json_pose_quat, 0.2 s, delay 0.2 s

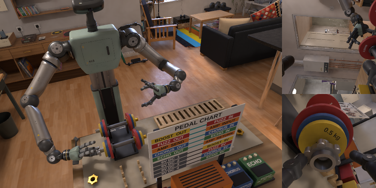R 571 -151 106, 17 98 -5, 40 -2 92, 60, tips 0 -40 145, 23 89 139, 0 37 146, -23 89 139. L 437 186 291, 19 -98 4, 2 -4 -100, 100, tips 0 60 145, 23 -102 129, 0 -58 146, -23 -102 129. Base. Camera 1323 -58 980, -78 20 -59, 31 95 -8
{"right": {"position": [0.571, -0.151, 0.106], "rotation": [0.082, -0.206, -0.695, -0.684], "gripper": 0.060, "thumb": [0.000, -0.040, 0.145], "index": [0.023, 0.089, 0.139], "middle": [0.000, 0.037, 0.146], "ring": [-0.023, 0.089, 0.139]}, "left": {"position": [0.437, 0.186, 0.291], "rotation": [0.073, -0.062, 0.689, -0.718], "gripper": 0.100, "thumb": [0.000, 0.060, 0.145], "index": [0.023, -0.102, 0.129], "middle": [0.000, -0.058, 0.146], "ring": [-0.023, -0.102, 0.129]}, "base": [0.000, 0.000, 0.000]}

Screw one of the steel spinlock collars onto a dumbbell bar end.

{"right": {"position": [0.566, -0.148, 0.120], "rotation": [0.077, -0.203, -0.692, -0.689], "gripper": 0.071, "thumb": [0.000, -0.046, 0.145], "index": [0.023, 0.102, 0.130], "middle": [0.000, 0.042, 0.146], "ring": [-0.023, 0.100, 0.132]}, "left": {"position": [0.437, 0.187, 0.290], "rotation": [0.074, -0.062, 0.689, -0.718]}}
